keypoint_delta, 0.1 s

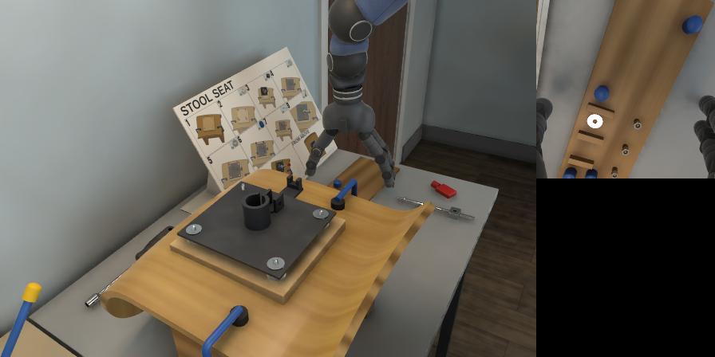R 149 567 890, 5 100 -2, 94 -5 -35, 152, tips 0 -92 176, 15 90 178, -15 91 178. Base. Camera 625, -4 54 84, 100 7 0

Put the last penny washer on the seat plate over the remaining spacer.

R502497496501501499501500499t500500500i500500500m500500500
